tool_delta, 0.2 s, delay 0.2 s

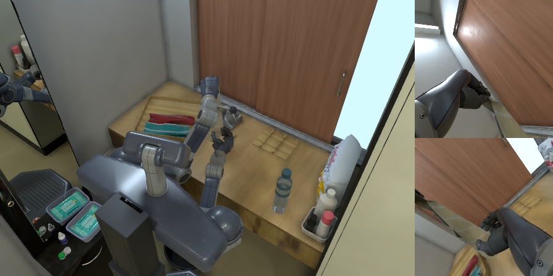R 34 1196 1203, -40 9 91, 92 0 40, 29, tips 15 25 124, 21 69 125, 4 69 125, -13 70 121, -27 72 109. L 19 1000 1307, 6 53 85, -4 85 -53, 0, tips 12 -44 124, 22 -48 125, 3 -52 126, -13 -47 122, -27 -49 110. Base. Camera 2235, -1 72 70, 100 1 0

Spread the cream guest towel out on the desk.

R501501505496501501501t500500500i500500500m500500500r500500500l500500500 L504496500500490493500t506475489i497514494m501510495r500500500l500500500 B500500500
